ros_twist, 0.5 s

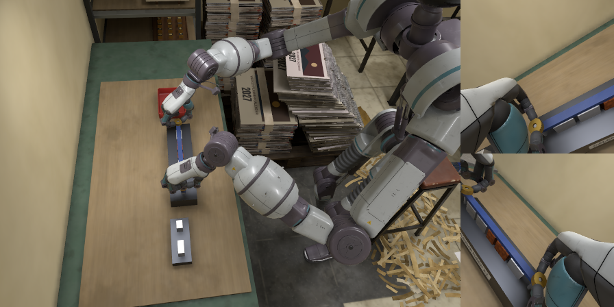R 762 -139 84, 1 -1 -100, 93 36 1, 9, tips 25 36 133, 27 78 135, 9 54 82. L 766 152 85, 0 -1 -100, -100 -6 0, 9, tips 23 -36 133, 26 -78 135, 8 -54 84. Camera 774 794 1126, -14 -59 -80, -99 16 6

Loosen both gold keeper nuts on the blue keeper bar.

right_twist: {linear: {x: 0.003, y: 0.003, z: 0.000}, angular: {x: 0.00, y: 0.00, z: 0.96}}
right_gripper: {position: 0.010}
right_thumb: {thumb_x: -0.002, thumb_y: -0.031, thumb_z: 0.012}
right_index: {index_x: -0.003, index_y: 0.031, index_z: 0.014}
right_middle: {middle_x: 0.000, middle_y: 0.001, middle_z: 0.000}
left_twist: {linear: {x: -0.004, y: 0.001, z: 0.002}, angular: {x: 0.01, y: 0.00, z: 0.95}}
left_gripper: {position: 0.009}
left_thumb: {thumb_x: -0.004, thumb_y: 0.032, thumb_z: 0.013}
left_index: {index_x: -0.005, index_y: -0.029, index_z: 0.013}
left_middle: {middle_x: 0.000, middle_y: 0.000, middle_z: 0.002}
